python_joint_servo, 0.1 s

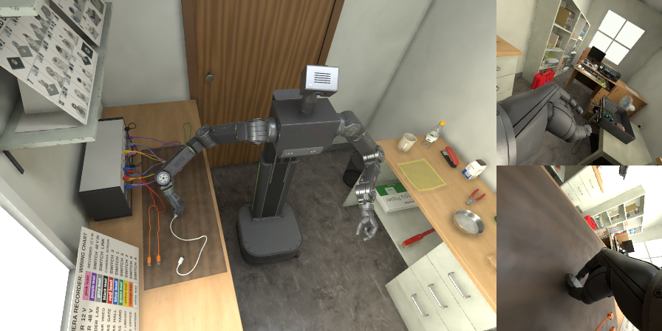R joints -48 38 50 75 106 -70 -130, 167 -602 17, 33 -23 -91, 57 82 0, 4, tips 12 27 104, 13 51 105, 6 36 58, -8 34 52, -18 33 47. L joints -1 47 -22 128 3 -43 125, 501 181 202, 56 -74 -37, -76 -64 11, 13, tips 13 -21 104, 13 -57 105, 5 -36 63, -8 -34 55, -18 -33 50. Torso joints 810. Base. Camera 945 -485 1282, -63 18 -76, 19 98 8
right.servo_j([-0.841, 0.662, 0.878, 1.302, 1.856, -1.218, -2.274])
right.gripper.move(0.004)
right.move_thumb(0.012, 0.027, 0.104)
right.move_index(0.013, 0.051, 0.105)
right.move_middle(0.006, 0.036, 0.058)
right.move_ring(-0.008, 0.034, 0.052)
right.move_little(-0.018, 0.033, 0.047)
left.servo_j([-0.019, 0.825, -0.376, 2.235, 0.045, -0.751, 2.187])
left.gripper.move(0.013)
left.move_thumb(0.013, -0.021, 0.104)
left.move_index(0.013, -0.057, 0.105)
left.move_middle(0.005, -0.036, 0.063)
left.move_ring(-0.008, -0.034, 0.055)
left.move_little(-0.018, -0.033, 0.050)
torso.move(0.810)
base.move(0.000, 0.000, 0.000)

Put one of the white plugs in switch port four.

right.servo_j([-0.863, 0.661, 0.899, 1.332, 1.859, -1.223, -2.251])
right.gripper.move(0.006)
right.move_thumb(0.012, 0.026, 0.105)
right.move_index(0.013, 0.053, 0.105)
right.move_little(-0.018, 0.033, 0.046)
left.move_middle(0.005, -0.037, 0.062)
left.move_little(-0.018, -0.033, 0.049)
